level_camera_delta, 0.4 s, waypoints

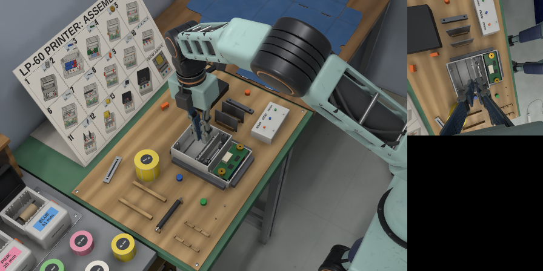R -3 997 772, 12 99 -8, 83 -15 -53, 9. Base. Camera 1093, 0 79 61, 100 0 0

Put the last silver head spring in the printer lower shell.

R543516520499501497498
